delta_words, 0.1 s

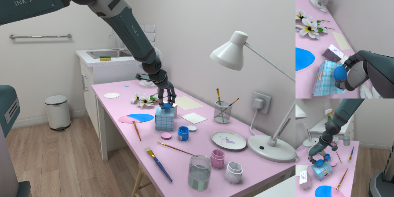R 91 352 838, 5 100 -4, 66 -1 75, 41, tips 15 18 124, 21 75 125, 4 73 125. Camera 470, 0 36 93, 100 -1 0

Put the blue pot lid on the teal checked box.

R left 1 down 3 tipaway 0 close 15t501513497i500490498m500496499
